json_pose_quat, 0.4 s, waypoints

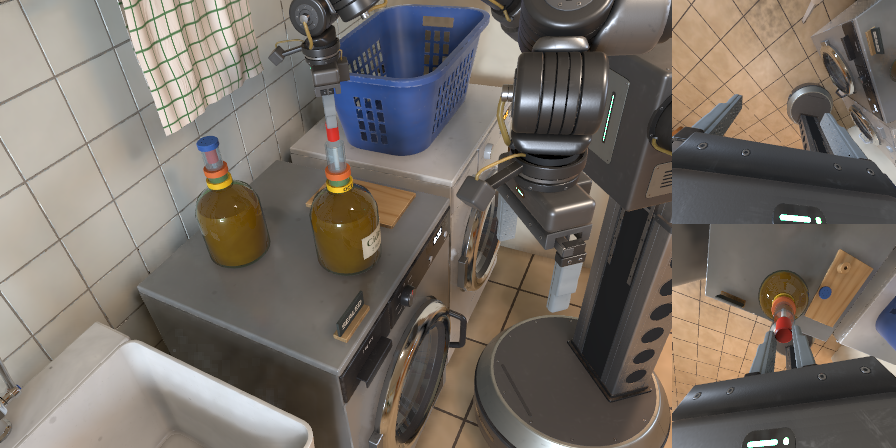R 611 -104 369, 0 0 -100, -10 -99 0, 24. L 479 436 421, 0 0 -100, 0 -100 0, 110. Base. Camera 736 831 857, -9 -78 -63, -97 20 -12
{"right": {"position": [0.611, -0.104, 0.369], "rotation": [0.002, 0.999, -0.051, 0.000], "gripper": 0.024}, "left": {"position": [0.479, 0.436, 0.421], "rotation": [0.001, 1.000, 0.000, 0.001], "gripper": 0.110}, "base": [0.000, 0.000, 0.000]}

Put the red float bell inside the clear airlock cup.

{"right": {"position": [0.611, -0.105, 0.339], "rotation": [0.001, 0.999, -0.052, 0.000], "gripper": 0.018}, "left": {"position": [0.479, 0.435, 0.421]}}
